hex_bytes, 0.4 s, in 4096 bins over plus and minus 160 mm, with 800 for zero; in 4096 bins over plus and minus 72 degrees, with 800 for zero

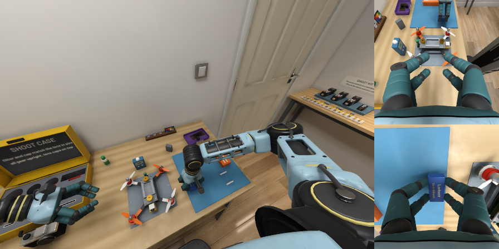R 19 598 254, 0 100 1, -91 0 -41, 26, tips 19 -21 130, 19 21 131, -19 21 131, -19 -21 131. L -319 467 144, 72 62 32, 41 0 -91, 26, tips 19 21 131, 19 -21 131, -19 -21 131, -19 21 131. Base. Camera 1456, 0 67 75, 100 0 0

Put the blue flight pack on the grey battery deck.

6D1BCB6B97FF80080EE478008008008008008008008008008008008007FB7FB7FE800800800C59800800800800800800800800800800800800800800800
